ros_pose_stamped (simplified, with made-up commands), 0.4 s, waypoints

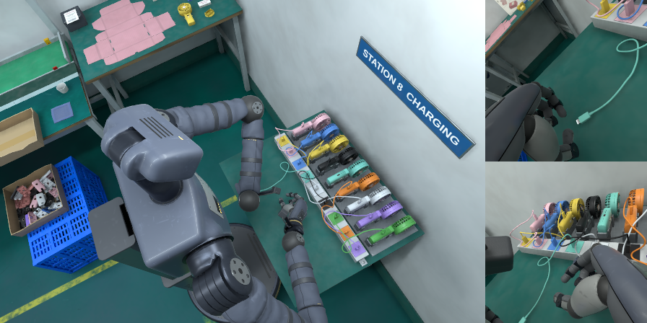R 357 16 88, -15 80 -58, 99 15 -6, 8, tips 15 30 125, 15 63 125, 6 43 74, -10 40 66, -22 39 60. L 261 117 35, 2 -1 -100, -21 -98 0, 10, tips 17 -29 106, 18 -64 108, 6 -43 74, -10 -40 66, -21 -39 60. Base. Camera 164 -349 1224, 9 46 -88, 89 -44 -14
right_pose: {position: {x: 0.3572, y: 0.0163, z: 0.0878}, orientation: {x: -0.591, y: -0.664, z: -0.280, w: 0.364}}
right_gripper: {position: 0.0077}
right_thumb: {thumb_x: 0.0152, thumb_y: 0.0304, thumb_z: 0.1246}
right_index: {index_x: 0.0153, index_y: 0.0629, index_z: 0.1254}
right_middle: {middle_x: 0.0064, middle_y: 0.0434, middle_z: 0.0744}
right_ring: {ring_x: -0.0098, ring_y: 0.0404, ring_z: 0.0662}
right_little: {little_x: -0.0217, little_y: 0.0391, little_z: 0.0597}
left_pose: {position: {x: 0.2615, y: 0.1172, z: 0.0350}, orientation: {x: 0.994, y: -0.105, z: 0.010, w: 0.003}}
left_gripper: {position: 0.0097}
left_thumb: {thumb_x: 0.0172, thumb_y: -0.0291, thumb_z: 0.1060}
left_index: {index_x: 0.0177, index_y: -0.0644, index_z: 0.1081}
left_middle: {middle_x: 0.0062, middle_y: -0.0432, middle_z: 0.0745}
left_ring: {ring_x: -0.0096, ring_y: -0.0401, ring_z: 0.0656}
left_little: {little_x: -0.0213, little_y: -0.0391, little_z: 0.0597}
base: {forward: 0.0000, left: 0.0000, turn_left: 0.000}

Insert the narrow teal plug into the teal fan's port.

right_pose: {position: {x: 0.3572, y: 0.0162, z: 0.0878}, orientation: {x: -0.591, y: -0.664, z: -0.280, w: 0.364}}
right_gripper: {position: 0.0080}
right_thumb: {thumb_x: 0.0152, thumb_y: 0.0303, thumb_z: 0.1248}
right_index: {index_x: 0.0154, index_y: 0.0632, index_z: 0.1252}
right_middle: {middle_x: 0.0064, middle_y: 0.0433, middle_z: 0.0746}
right_ring: {ring_x: -0.0098, ring_y: 0.0404, ring_z: 0.0665}
right_little: {little_x: -0.0211, little_y: 0.0390, little_z: 0.0590}
left_pose: {position: {x: 0.2777, y: 0.1252, z: -0.0066}, orientation: {x: 0.996, y: -0.093, z: -0.008, w: 0.001}}
left_gripper: {position: 0.0093}
left_thumb: {thumb_x: 0.0171, thumb_y: -0.0285, thumb_z: 0.1057}
left_index: {index_x: 0.0174, index_y: -0.0647, index_z: 0.1076}
left_middle: {middle_x: 0.0061, middle_y: -0.0437, middle_z: 0.0745}
left_ring: {ring_x: -0.0097, ring_y: -0.0402, ring_z: 0.0649}
left_little: {little_x: -0.0211, little_y: -0.0392, little_z: 0.0593}
